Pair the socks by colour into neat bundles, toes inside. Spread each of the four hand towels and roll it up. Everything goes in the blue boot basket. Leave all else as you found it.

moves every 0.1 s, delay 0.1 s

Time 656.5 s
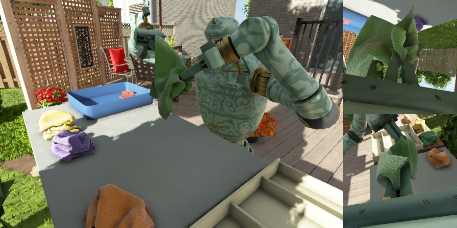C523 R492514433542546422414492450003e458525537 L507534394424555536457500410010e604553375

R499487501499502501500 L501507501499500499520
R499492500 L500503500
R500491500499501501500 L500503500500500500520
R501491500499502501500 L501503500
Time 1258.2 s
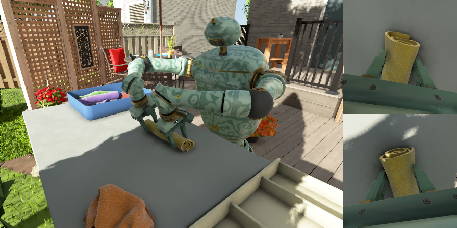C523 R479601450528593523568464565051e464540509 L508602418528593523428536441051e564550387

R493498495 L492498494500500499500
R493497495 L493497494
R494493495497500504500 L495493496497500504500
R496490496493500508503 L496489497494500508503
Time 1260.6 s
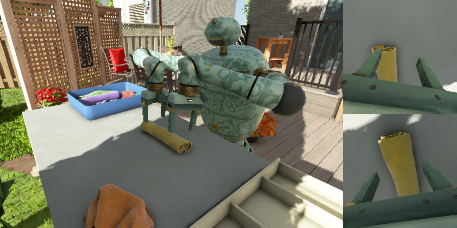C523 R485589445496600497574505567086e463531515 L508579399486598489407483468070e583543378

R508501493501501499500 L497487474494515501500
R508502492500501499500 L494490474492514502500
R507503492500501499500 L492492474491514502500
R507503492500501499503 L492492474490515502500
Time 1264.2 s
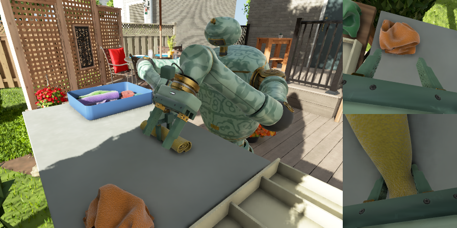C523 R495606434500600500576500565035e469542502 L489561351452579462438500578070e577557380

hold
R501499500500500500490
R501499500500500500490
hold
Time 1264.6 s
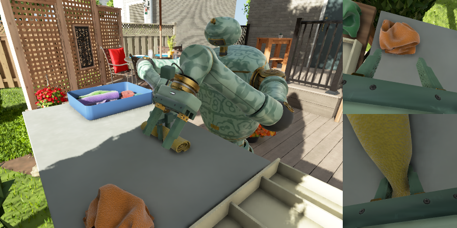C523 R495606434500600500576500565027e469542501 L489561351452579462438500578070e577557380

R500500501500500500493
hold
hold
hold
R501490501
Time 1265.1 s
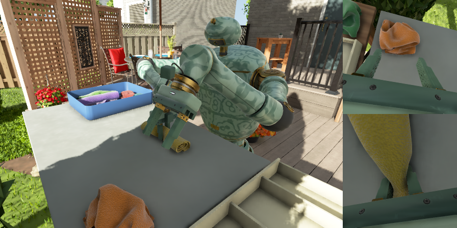C523 R494606434500600500576500565024e469542502 L489561351452579462438500578070e577557380

R500480501500500500505
R500476501
R500475501
R500475501500501501500
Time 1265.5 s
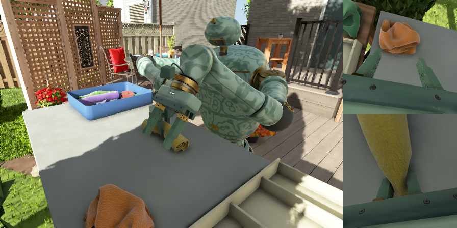C523 R494598435500600500576500565022e469536502 L489561351452579462438500578070e577557380

R499475503500500501500
R494474512500494500500
R488474521500489500500
R485473525500487500500
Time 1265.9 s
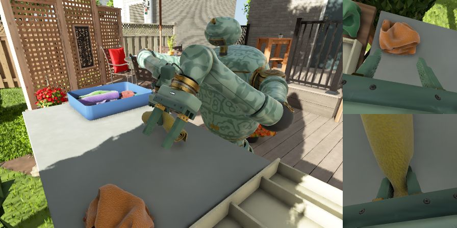C523 R492587438499600500572501569022e468529508 L489561351452579462438500578070e577557380

R486473525500487500500
R486473526501487499500
R485474526501487500500
R482480527501487500500
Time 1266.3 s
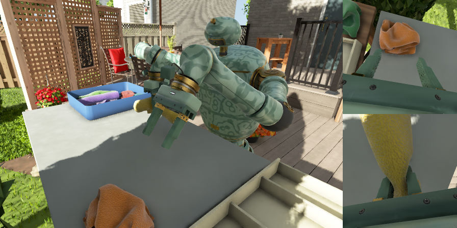C523 R486575449500600499558501582022e464522520 L489561351452579462438500578070e577557380

R478487528500489500500
R476491528500490500500
R475492528501489500500
R476491528501489500500
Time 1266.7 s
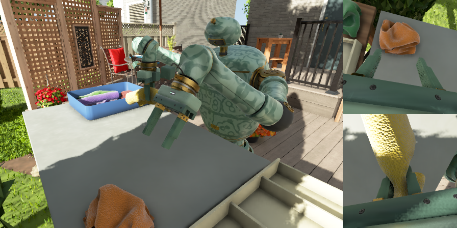C523 R476570461500600499543501590022e461519534 L489561351452579462438500578070e577557380

R477491528501490500500
R477491528500490500500
R475491528500489500500
R471494529502487500500
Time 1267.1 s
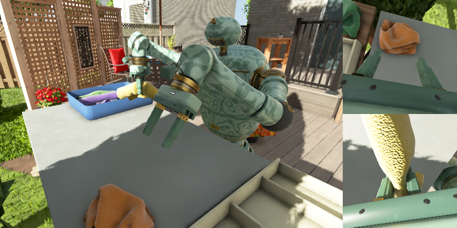C523 R465566473500600499528501596022e460519547 L489561351452579462438500578070e577557380

R467497529503486501500
R465499530502484501500
R465499530502484500500
R466498531503484500500
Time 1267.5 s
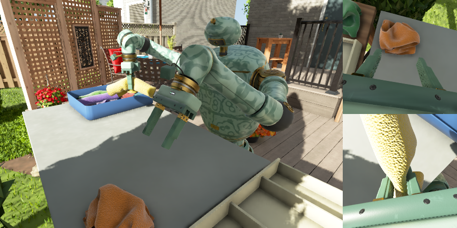C523 R450565486500600502506498600022e461519557 L489561351452579462438500578070e577557380

R465498530503484501500
R465499530503484501500
R466499529503484501500
R471502523503485501500
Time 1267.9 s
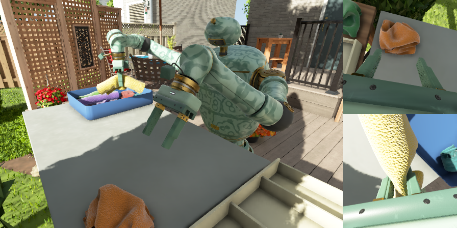C523 R435565499499600505482494598022e462519564 L489561351452579462438500578070e577557380

R476505517502486502500
R478507514502487502500
R478507514503487501500
R479507515503487501500
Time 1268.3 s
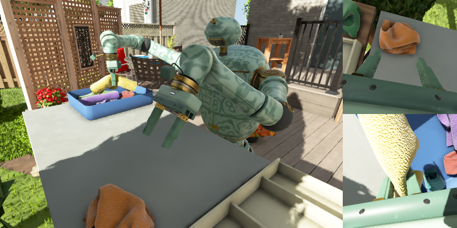C523 R424567507497600508462491592021e462520565 L489561351452579462438500578070e577557380

R479507514502487502500
R479507514502486502500
R480506514502488501500
R488503509501493501500
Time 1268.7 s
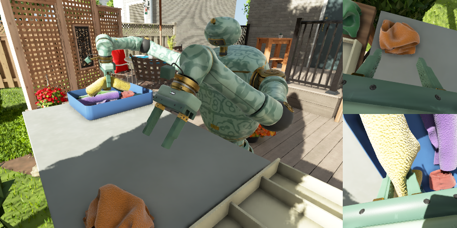C523 R414571513493599511444487582021e461521565 L489561351452579462438500578070e577557380

R497500503500497501500
hold
hold
hold
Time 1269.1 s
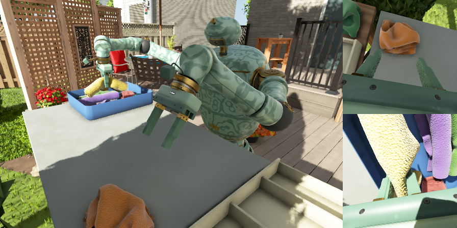C523 R412572514492599511441487580021e461522565 L489561351452579462438500578070e577557380

hold
hold
hold
hold
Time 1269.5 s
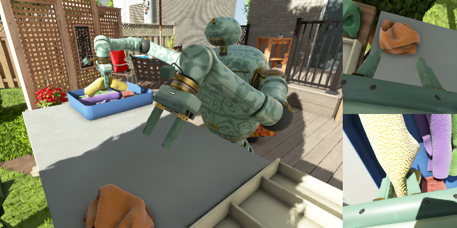C523 R412572514492599511441487580021e461522565 L489561351452579462438500578070e577557380

hold
hold
hold
hold
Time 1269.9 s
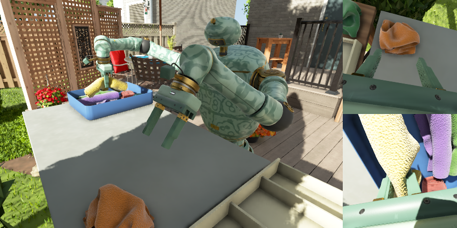C523 R412572514492599511441487580021e461521565 L489561351452579462438500578070e577557380

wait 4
R497506502500499500500
R494513503501498500500
R493516504501498500500
R493515505500498501500
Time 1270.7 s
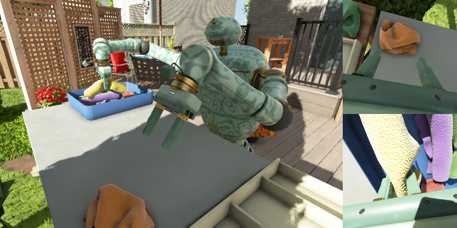C523 R410576515492599511440486579021e460524565 L489561351452579462438500578070e577557380

R493515505500498501500
R493515505500498500500
R493515506
R494514507
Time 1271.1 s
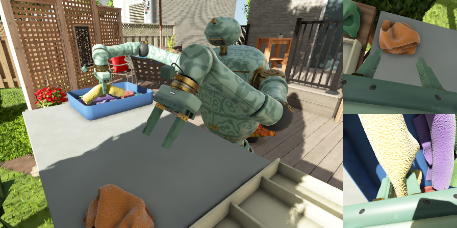C523 R406584517492599511438486577021e459528566 L489561351452579462438500578070e577557380

R495513508
R495513508
R494513508
R494513508
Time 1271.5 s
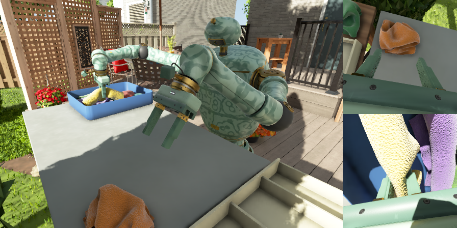C523 R403590521492599511438486577021e458531567 L489561351452579462438500578070e577557380

R495514509
R495514509
R494514509
R495513508
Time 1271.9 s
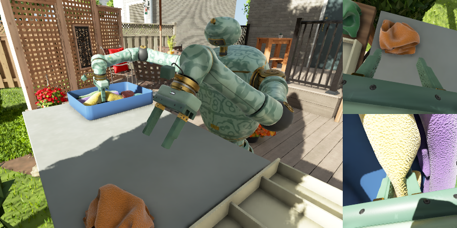C523 R401596524492599511438486577021e458534568 L489561351452579462438500578070e577557380

R497511506
R499508504
R499507503
R499507503
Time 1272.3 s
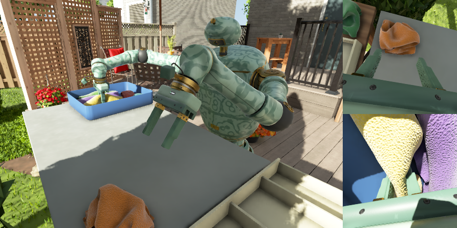C523 R400601526492599511438486577021e457537568 L489561351452579462438500578070e577557380

R499506503
R500506503
hold
R500501501
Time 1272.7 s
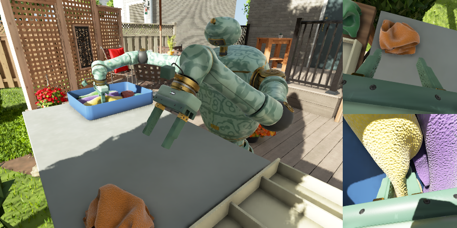C523 R399603527491599511438486577021e457538569 L489561351452579462438500578070e577557380

hold
hold
R501501500500500500510
R501501500500500500522
hold
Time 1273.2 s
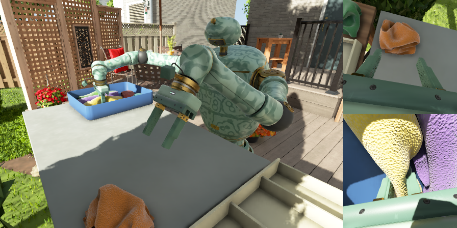C523 R399604527492599511438486578039e457538569 L489561351452579462438500578070e577557380

R501499500500500500512
R502499500
R502498500
R501491499
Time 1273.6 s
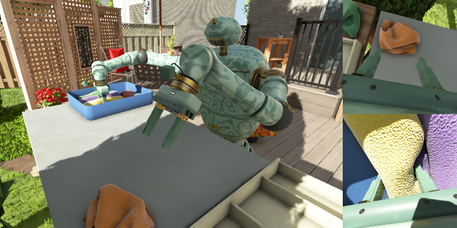C523 R400604527492599511438486578056e457538569 L489561351452579462438500578070e577557380

R501482499500500500503
R502478498
R502478498
R501479499
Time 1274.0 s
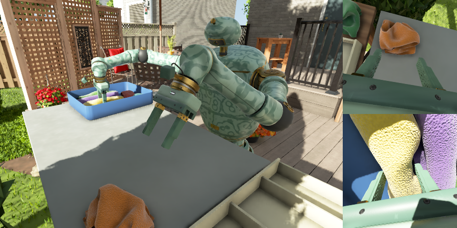C523 R400597526492599511438486577059e458534569 L489561351452579462438500578070e577557380

R502479499
R503475496501500499500
R505471494501500497500
R506470492501500496500
